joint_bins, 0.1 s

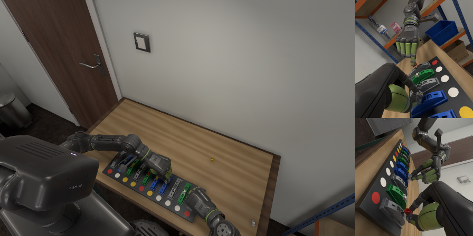R joints 66 83 -97 133 128 -12 -105, 349 -159 80, 55 32 -77, -13 94 31, 0, tips 15 37 125, 16 57 126, 7 45 64, -10 41 58, -22 42 52. L joints 38 38 -55 127 66 -55 -10, 333 -19 80, 4 -31 -95, -19 93 -32, 0, tips 15 -38 125, 16 -57 126, 6 -44 65, -10 -42 58, -22 -41 52. Torso joints 384. Base. Camera 78 -280 883, 53 40 -74, 59 -80 -1

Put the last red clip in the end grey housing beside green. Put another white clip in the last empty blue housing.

119 126 136 123 147 124 110 0 128 128 128 128 128 128 128 128 128 128 128 128 128 128 128 125 130 129 128 128 132 127 0 128 128 128 128 128 128 128 128 128 128 128 128 128 128 128 128 128 128 128
